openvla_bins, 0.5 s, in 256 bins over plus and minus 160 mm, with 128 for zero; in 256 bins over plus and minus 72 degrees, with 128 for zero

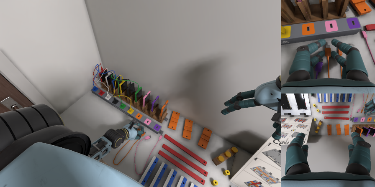R 320 71 387, 0 63 78, -82 -44 36, 112, tips 19 -66 131, 19 66 131, -19 66 131, -19 -66 131. L -11 209 791, 51 3 86, 72 54 -44, 13, tips 19 15 131, 19 -14 131, -19 -16 131, -19 15 131. Base. Camera 773, 0 -63 -78

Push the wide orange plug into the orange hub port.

128 128 128 128 128 128 255 128 128 128 128 128 128 128 128 128 128 128 128 131 126 130 131 129 124 34 128 127 128 128 129 128 128 129 128 128 128 128 128 128 128
